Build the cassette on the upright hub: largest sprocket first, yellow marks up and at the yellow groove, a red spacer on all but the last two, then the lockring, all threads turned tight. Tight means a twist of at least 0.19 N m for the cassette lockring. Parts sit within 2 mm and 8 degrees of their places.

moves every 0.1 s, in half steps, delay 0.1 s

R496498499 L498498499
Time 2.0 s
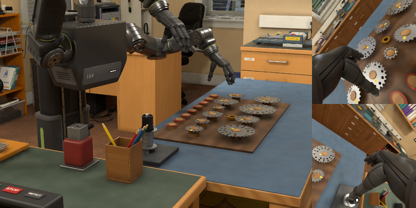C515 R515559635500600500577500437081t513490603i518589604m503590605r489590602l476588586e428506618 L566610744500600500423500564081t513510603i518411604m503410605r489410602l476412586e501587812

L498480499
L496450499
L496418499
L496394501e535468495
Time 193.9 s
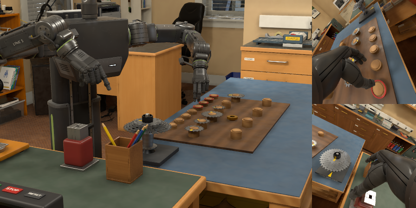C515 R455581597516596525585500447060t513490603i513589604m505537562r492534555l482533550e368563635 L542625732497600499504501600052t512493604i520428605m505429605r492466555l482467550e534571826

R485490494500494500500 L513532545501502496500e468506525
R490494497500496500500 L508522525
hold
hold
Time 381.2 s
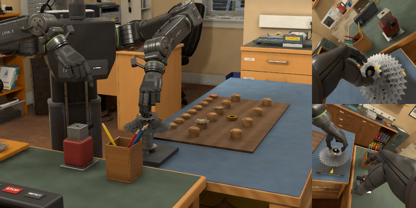C515 R446580607522596520567500426048t512498605i512580605m505537562r492534555l482532550e352556644 L493605612500600500524500597041t513488605i520434605m505434605r491466555l482467550e528541701

L499508504
L499506504
L501506504500502500500
L500506506500504500500
L502506507500506500500
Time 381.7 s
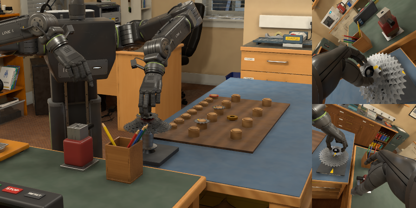C515 R446580608522596520567500426048t512498605i512580605m505537562r492534555l482532550e352556644 L493605612501600500524500597040t512487605i520434605m505434605r491466555l482467550e529541701

L502506509500506500500m500499500
Lt501501500
Lt500502500
Lt500503500
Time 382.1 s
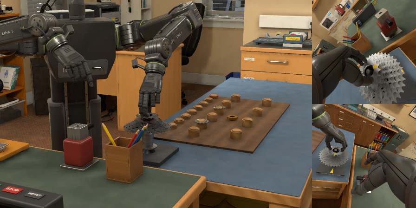C515 R446580607522596520567500426048t512498605i512580605m505537562r492534555l482532550e352556644 L493605613501600500527500596039t513485604i520434605m505433605r491466555l482467550e529542702

Lt500504500
hold
Lt500504501m500501500
Lt500504501
L501504504500502500500
Lt500505500i500500499
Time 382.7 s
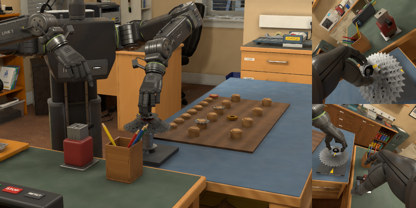C515 R446580607522596520567500426048t512498605i512580605m505537562r492534555l482532550e352556644 L493605613501600500527500596040t513487605i520434605m505434605r491466555l482467550e529542702

L503504505
L503502505500502500500
Li500500501
hold
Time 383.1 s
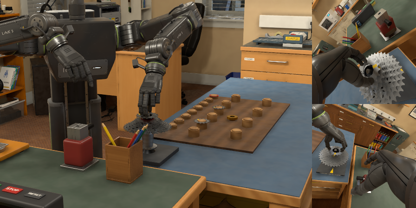C515 R446580607522596520567500426048t512498605i512580605m505537562r492534555l482532550e352556644 L493605613501600500528500596042t513489604i520434605m505434605r491466555l482467550e530542702

Lt500501500
hold
Lt500500501
Lt500499500
Lt501493500
Lt501488499
Lt501486499
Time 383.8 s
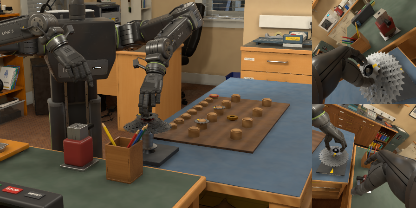C515 R446580607522596520567500426048t512498605i512580605m505537562r492534555l482532550e352556644 L493605613501600500528500596042t513489605i520434606m505434605r491466555l482467550e530542702

Lt501487499
Lt502489498
Lt501494499
Lt501497499
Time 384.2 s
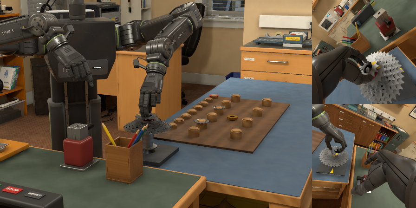C515 R446580608522596520567500426048t512498605i512580605m505537562r492534555l482532550e352556644 L494605614501600500528500596034t513480605i520434606m505434605r491466555l482467550e530542702

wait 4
L498500501t500504500
L498498499
hold
L498496499t500503500
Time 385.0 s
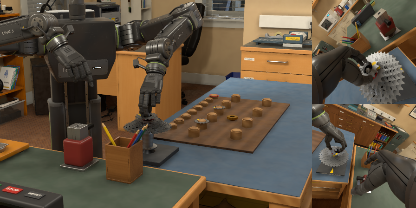C515 R446580607522596520567500426048t512498605i512580605m505537562r492534555l482532550e352556644 L493605613501600500528500596037t513484604i520435606m505434605r491466555l482467550e530542702

hold
Lt500500501
hold
Lt500499500
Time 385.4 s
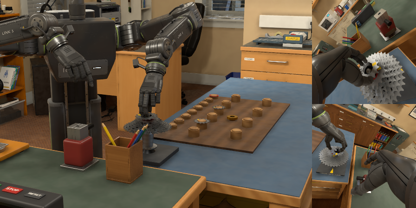C515 R446580607522596520567500426048t512498605i512580605m505537562r492534555l482532550e352556644 L493605613501600500528500596038t513485605i520434606m505434605r491466555l482467550e530542702

hold
hold
hold
Li499498500m499498500
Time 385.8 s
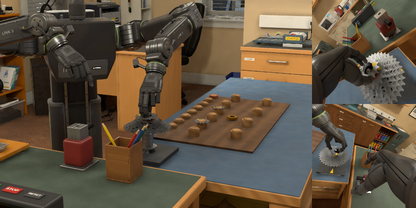C515 R446580607522596520567500426048t512498605i512580605m505537562r492534555l482532550e352556644 L493605613501600500528500596037t513484604i520434606m505434605r491466555l482467550e530542702

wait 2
Li499498500m499498500
Li499498500m499498500
Li499498500
Li499498500m500498500
Li499498500m500498500
Li499498500m500498500
Li500498500m500498500
Li500498500m500498500
Li500498500m500498500
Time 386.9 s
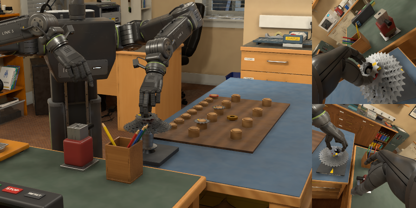C515 R446580607522596520567500426048t512498605i512580605m505537562r492534555l482532550e352556644 L493605613501600500528500596044t513484604i517427606m504427605r491466555l482467550e530542702

Li500498500m500498500
Lt500499500i500498500m500498500
Li500494499m500493500
hold
Lm500493500
L499500502502500501500i500498500m500493499
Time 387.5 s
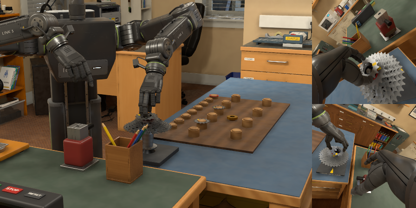C515 R446580607522596520567500426048t512498605i512580605m505537562r492534555l482532550e352556644 L493605613501600500528500596050t513483604i517422605m504420605r491466555l482467550e530542702

Lm500493499
Lm500493499
L499500502502502499500i500499500
Lm500496500
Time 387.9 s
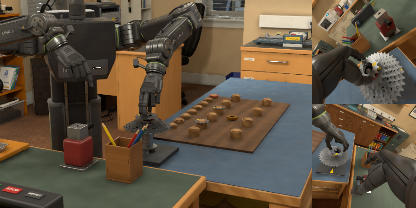C515 R446580607522596520567500426048t512498605i512580605m505537562r492534555l482532550e352556644 L493605613500600501528499596054t513484604i517420605m504413604r491466555l482467550e530542701

hold
L499500502500500500500t501498500i500499500m500498500
Lt501497499m500498500
Lm500498500
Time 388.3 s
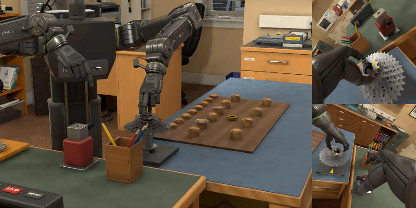C515 R446580607522596520567500426048t512498605i512580605m505537562r492534555l482532550e352556644 L493605613501600502529498596056t513484604i517419605m504410604r491466555l482467550e529542701

Lt501498499i500499500m500498500
Lt502497499i500503501m500498500
L498498501t502496500i500499500
Lt502495500i500498500
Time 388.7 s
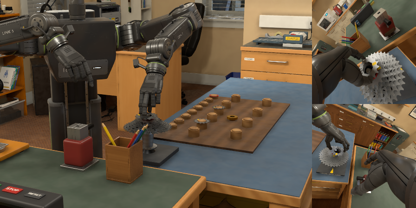C515 R446580607522596520567500426048t512498605i512580605m505537562r492534555l482532550e352556644 L493605613501600502529498596057t514483604i517420605m503407604r491466555l482467550e529543701

Lt503494500m500499500
Lt503494501i500498500
Li500498499
Lt502495500i500498499
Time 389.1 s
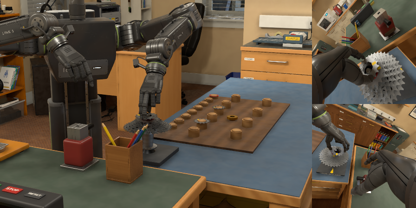C515 R446580608522596520567500426048t512498605i512580605m505537562r492534555l482532550e352556644 L493605613501600502529498596059t516483605i517417605m503406604r491466555l482467550e529543701

Lt501497499i500498500
Lt500502499i500500501
Lt499506499
Li500497499
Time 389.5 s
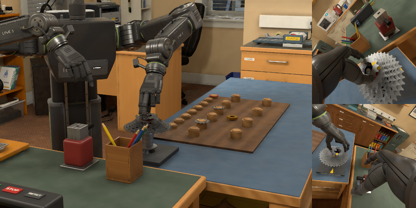C515 R446580607522596520567500426048t512498605i512580605m505537562r492534555l482532550e352556644 L493605613501600502529498596061t516485605i517415605m503406604r491466555l482467550e529543701

Lt499502499i500495498
Lt499498500
Lt499496500i500499500
hold
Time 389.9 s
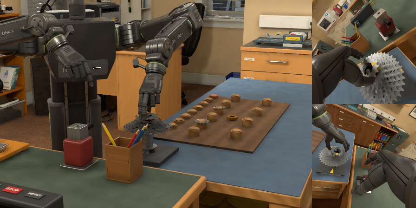C515 R446580607522596520567500426048t512498605i512580605m505537562r492534555l482532550e352556644 L493605613501600502529498596066t515487604i517411604m503406604r491466555l482467550e529542701

hold
L499500502502500499500i500499500
L498500501507502498500i501498499
L498500501509502496500i501497499
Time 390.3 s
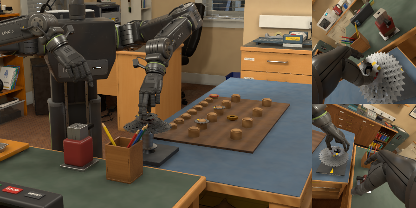C515 R446580607522596520567500426048t512498605i512580605m505537562r492534555l482532550e352556644 L493605613501600502529498596063t515484604i517410604m503406604r491466555l482467550e529542701

L496502501511504497500
L498502499511504497500i500499499
L498502499509502496500i500499499
Li500498499
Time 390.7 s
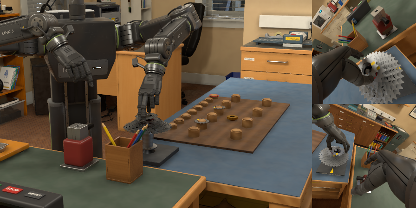C515 R446580607522596520567500426048t512498605i512580605m505537562r492534555l482532550e352556644 L493606613503600508531491595064t514484604i518410604m503406604r491466555l482467550e528543699

Lt500499500i500501500
Lt501498500i500501500
hold
Lt502498500i500501500
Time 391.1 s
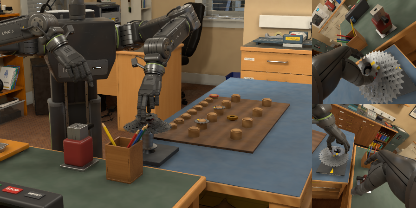C515 R446580607522596520567500426048t512498605i512580605m505537562r492534555l482532550e352556644 L493606613504599510531489595063t515484604i518410603m503406604r491466555l482467550e527543698

hold
hold
Li500501500
hold
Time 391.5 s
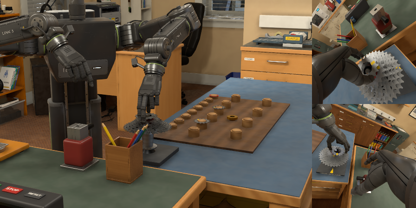C515 R446580607522596520567500426048t512498605i512580605m505537562r492534555l482532550e352556644 L493606613504599510531489595063t516484605i518411603m503406604r491466555l482467550e527543698

L499498502502500501500t501498500
L499498502504500499500i500501500
Lt501499500
hold
Li500501500
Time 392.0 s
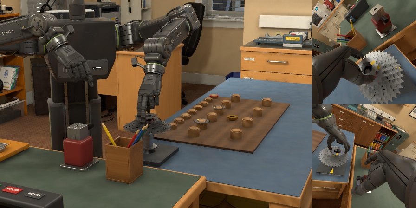C515 R446580607522596520567500426048t512498605i512580605m505537562r492534555l482532550e352556644 L493606613504599512531487594062t517484605i518413603m503406604r491466555l482467550e526543697

hold
Lt500499500
Lt499500500i500501500
Lm500503501
L499498502i500503501
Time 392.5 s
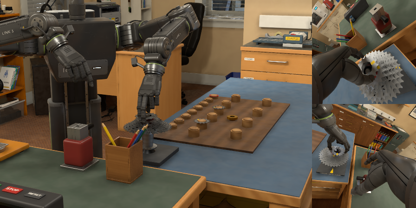C515 R446580607522596520567500426048t512498605i512580605m505537562r492534555l482532550e352556644 L493606613504599512531487594062t517484605i518413603m503406604r491466555l482467550e526543697

hold
Lt499501500m500503501
Lt499501500i500503501
Lt499502500m500503501
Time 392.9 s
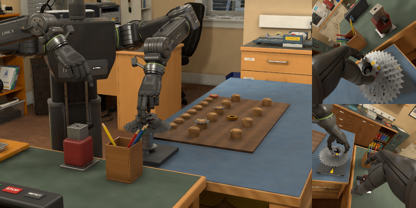C515 R446580607522596520567500426048t512498605i512580605m505537562r492534555l482532550e352556644 L493606612504599512531487594060t516485605i518415604m503409606r491466555l482467550e526543697

Lm500503501
Lt499501500
Lt499500500m500503500
Lt500499500i500502500m500503500
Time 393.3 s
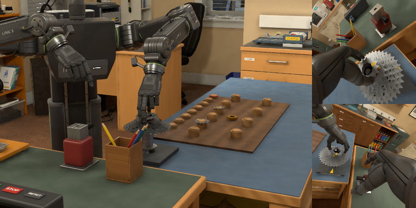C515 R446580607522596520567500426048t512498605i512580605m505537562r492534555l482532550e352556644 L493606612504599512531487594059t515487605i518417605m504413607r491466555l482467550e526543697

Lt501498500
Lm500503500
Lm500503500
Lt500498500
Lm500503500
Lm499503500
hold
Lt500497500
L499500504
hold
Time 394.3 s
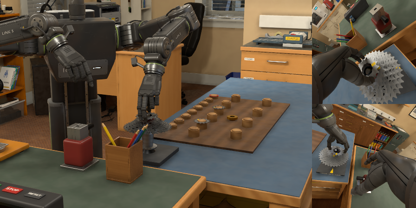C515 R446580607522596520567500426048t512498605i512580605m505537562r492534555l482532550e352556644 L493606612504599512531487594056t515487605i518418604m503418606r491466555l482467550e526543697

hold
L501500504
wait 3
L501500504500504500500
L500500506500508500500
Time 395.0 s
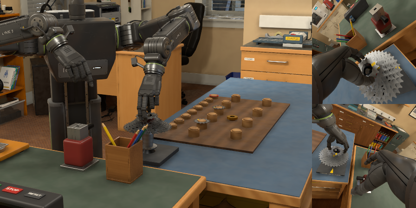C515 R446580607522596520567500426048t512498605i512580605m505537562r492534555l482532550e352556644 L493606613504599512531487594056t515487605i518418604m503418606r491466555l482467550e526543697

L502500507500512500500
L502500507500514500500
L502500507498514499500
L502500507498514499500
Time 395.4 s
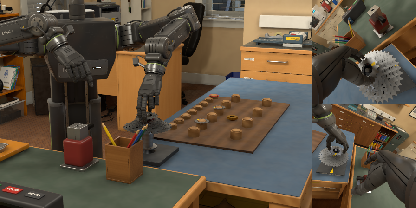C515 R446580607522596520567500426048t512498605i512580605m505537562r492534555l482532550e352556644 L493606613505599512536487592056t515487605i518418604m503418606r491466555l482467550e527545698

L500500506
hold
hold
hold
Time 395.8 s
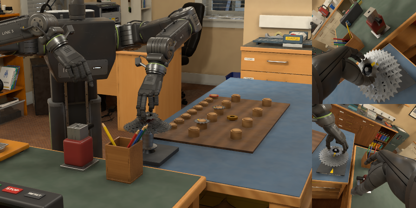C515 R446580607522596520567500426048t512498605i512580605m505537562r492534555l482532550e352556644 L493606614506599511541488590056t515487605i518418604m503418606r491466555l482467550e528546698

hold
hold
L500500506
L500500506498500501500
hold
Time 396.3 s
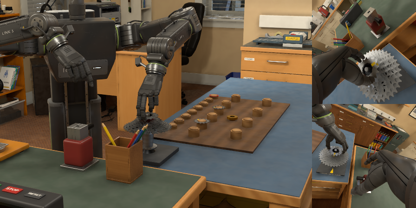C515 R446580607522596520567500426048t512498605i512580605m505537562r492534555l482532550e352556644 L493606614506599511541488590056t515487605i518418604m503418606r491466555l482467550e528546698

L501500504496500501500e501498502
L499500504495500503500e501498502
L499500504493500502500
hold
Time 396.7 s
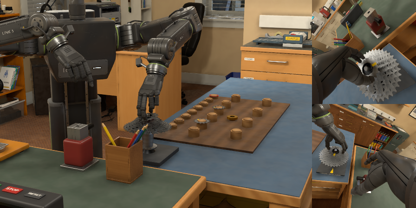C515 R446580607522596520567500426048t512498605i512580605m505537562r492534555l482532550e352556644 L494606614505600509541490591054t515486605i518419605m503420607r491466555l482467550e529545700

L499500502496500501500
hold
hold
hold
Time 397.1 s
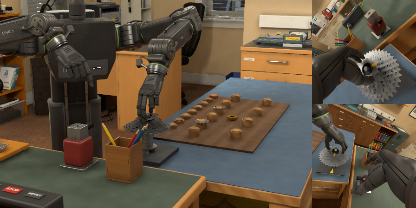C515 R446580607522596520567500426048t512498605i512580605m505537562r492534555l482532550e352556644 L494606614504600507541492591054t515486605i518419605m503420607r491466555l482467550e529545700

hold
hold
L499500502498500501500
L500500500493500502500
L502500499491500504500
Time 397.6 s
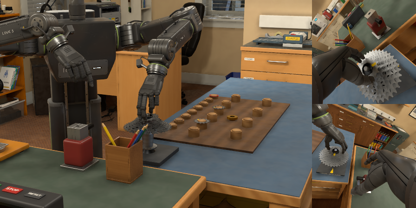C515 R446580607522596520567500426048t512498605i512580605m505537562r492534555l482532550e352556644 L494607614504600505541494591055t515486605i518419605m503420607r491466555l482467550e530545701

L502500499489500503500
L502502501488500505500
L502504501489500503500
L499502502491500504500
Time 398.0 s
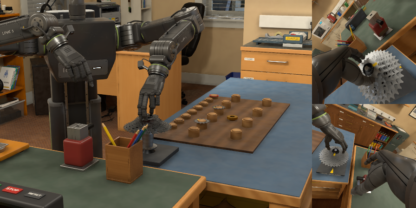C515 R446580608522596520567500426048t512498605i512580605m505537562r492534555l482532550e352556644 L494607614502600499541500591056t515488605i518419605m503420607r491466555l482467550e532546702

hold
hold
hold
hold
L498492501t497503499i502508501m503503499
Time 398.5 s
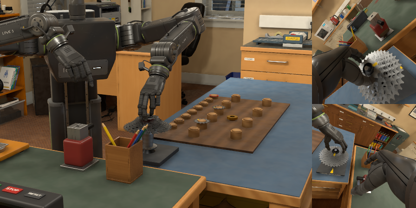C515 R446580608522596520567500426048t512498605i512580605m505537562r492534555l482532550e352556644 L494607614501600497541503591056t515488605i518419605m503420607r491466555l482467550e532546703

L498482501m503508499
L496472499504500501500m502509499
L494468498506500500500i500505500m501504499
L496474499i500504500m500505500
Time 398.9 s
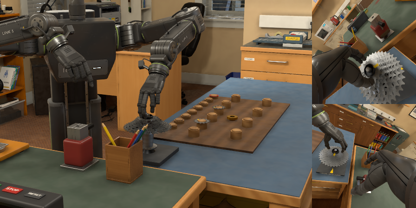C515 R446580607522596520567500426048t512498605i512580605m505537562r492534555l482532550e352556644 L494605613500600497541502591051t513490604i520426605m505427606r491466555l482467550e532546703

Li500504500m500503500
L498492501502500501500t500495500i500501500
Lt500499500i500502500
Li500501500
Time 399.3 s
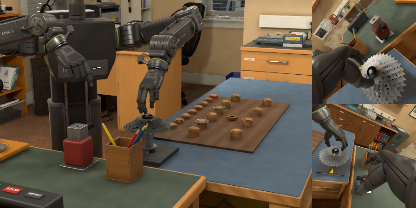C515 R446580607522596520567500426048t512498605i512580605m505537562r492534555l482532550e352556644 L493602613500600500541500591046t512489604i520430605m505431605r491466555l482467550e531545702

hold
L499496504
L499484504
L501472504
L501474502
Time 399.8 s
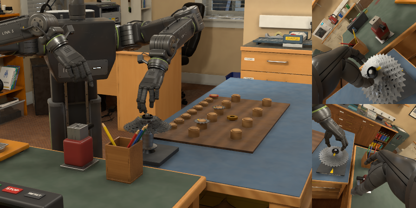C515 R446580607522596520567500426048t512498605i512580605m505537562r492534555l482532550e352556644 L493601613500600500541500591046t512490604i520431605m505431605r491466555l482467550e531545702

hold
L499492502
hold
hold
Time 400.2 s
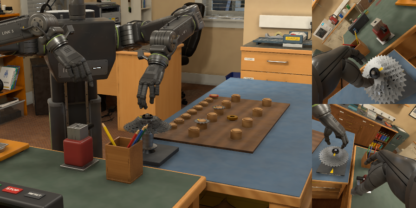C515 R446580607522596520567500426048t512498605i512580605m505537562r492534555l482532550e352556644 L493598613500600500541500591046t512490604i520431605m505431605r491466555l482467550e531544703

hold
B499501504
B498501512
B497502521
B496504529
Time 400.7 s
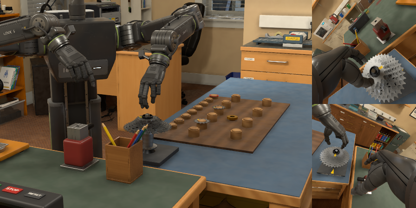C515 R449580609521596520569500427048t512498605i512580605m505537562r492534555l482532550e356556642 L497598615500600500539500592046t512490604i520431605m505431605r491466555l482467550e533544708

B494505536
B493505544
B492506552
B491507558
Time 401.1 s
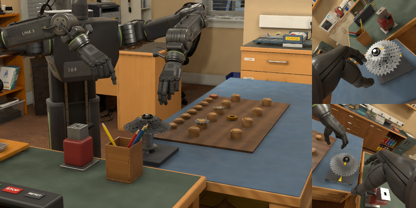C515 R464580615519596522576500435048t512498605i512580605m505537562r492534555l482532550e367556639 L511598627500600500530500595046t512490604i520431605m505431605r491466555l482467550e537544720

B490507564
B490508569
B489509573
B488509576
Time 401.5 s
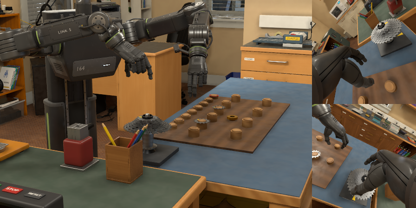C515 R491580631515596526587500450048t512498605i512580605m505537562r492534555l482532550e391556636 L534598651500600500511500599046t512490604i520431605m505431605r491466555l482467550e542544748

B487509579
B487509581
B487509582
B487510582
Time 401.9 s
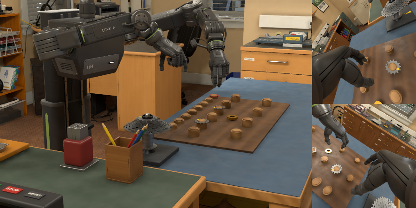C515 R522580662507596529597500476048t512498605i512580605m505537562r492534555l482532550e428556641 L558598693500600500484500599046t512490604i520431605m505431605r491466555l482467550e539544793

B487510581
B488509579
B488508576
B488508572
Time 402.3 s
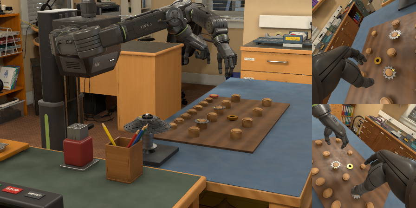C515 R540580692501596529600500497048t512498605i512580605m505537562r492534555l482532550e449556649 L569598730500600500463500593046t512490604i520431605m505431605r491466555l482467550e531544820

B489508568
B491508563
B492507557
B492506550
